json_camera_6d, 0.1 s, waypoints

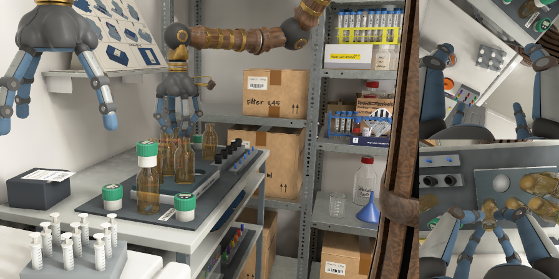R -98 -30 1212, -1 98 22, -92 8 -39, 34, tips 0 -27 178, 27 0 178, 0 27 178, -26 0 178. L -254 -43 674, -1 98 22, 50 -18 85, 195, tips 0 110 179, 110 0 179, 0 -110 179, -110 0 179. Base. Camera 398, 1 -98 -22
{"right": {"position": [-0.098, -0.030, 1.212], "rotation": [0.401, 0.205, -0.893, -0.916, 0.081, -0.393], "gripper": 0.034, "thumb": [0.000, -0.027, 0.178], "index": [0.027, 0.000, 0.178], "middle": [0.000, 0.027, 0.178], "ring": [-0.026, 0.000, 0.178]}, "left": {"position": [-0.254, -0.043, 0.674], "rotation": [-0.868, -0.114, 0.484, 0.497, -0.185, 0.848], "gripper": 0.195, "thumb": [0.000, 0.110, 0.179], "index": [0.110, 0.000, 0.179], "middle": [0.000, -0.110, 0.179], "ring": [-0.110, 0.000, 0.179]}, "base": [0.000, 0.000, 0.000]}

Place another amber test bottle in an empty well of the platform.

{"right": {"position": [-0.097, -0.031, 1.212], "rotation": [0.401, 0.205, -0.893, -0.916, 0.081, -0.393], "gripper": 0.038, "thumb": [0.000, -0.030, 0.178], "index": [0.030, 0.000, 0.179], "middle": [0.000, 0.030, 0.178], "ring": [-0.030, 0.000, 0.178]}, "left": {"position": [-0.255, -0.043, 0.674], "rotation": [-0.873, -0.113, 0.475, 0.488, -0.184, 0.853], "gripper": 0.195, "thumb": [0.000, 0.110, 0.179], "index": [0.110, 0.000, 0.179], "middle": [0.000, -0.110, 0.179], "ring": [-0.110, 0.000, 0.179]}, "base": [0.000, 0.000, 0.000]}
